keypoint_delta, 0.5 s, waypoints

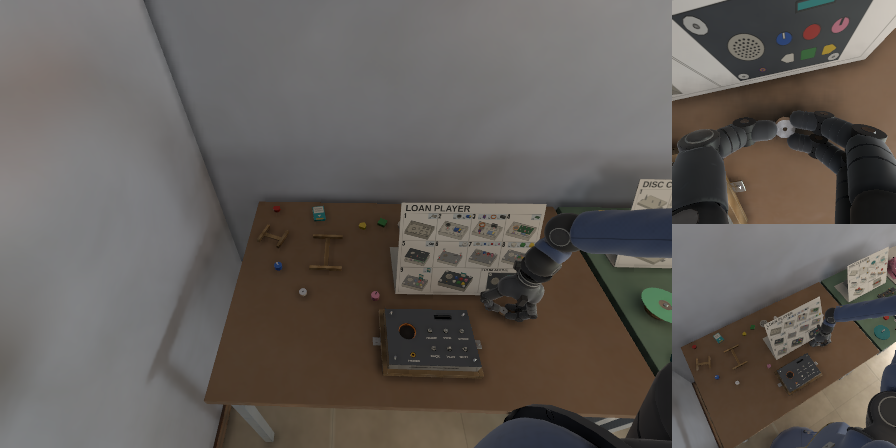R 503 913 470, 0 100 0, 96 0 -28, 13, tips 0 -20 158, 15 16 160, -15 15 160. Base. Camera 925, 0 74 67, 100 1 0

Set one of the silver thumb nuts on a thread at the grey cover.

R498467500511500496488500505t500503499i500498499m500497499 B500500500
